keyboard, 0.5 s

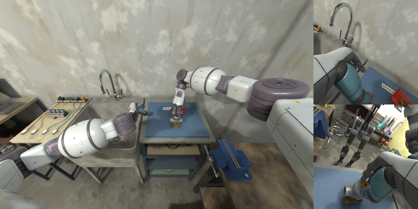R 149 512 548, -1 100 0, -46 -1 -89, 17, tips 21 39 153, 34 75 154, 8 76 154. L -68 462 521, 63 57 54, 66 -1 -75, 45, tips 21 -13 153, 21 -103 155, 9 -55 92. Camera 653, 0 62 78, 100 0 0

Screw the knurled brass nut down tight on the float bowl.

R> a1 r1 s1 q23 z4 thumb -2 -14 3 index 1 9 2 middle 0 8 2 L> x1
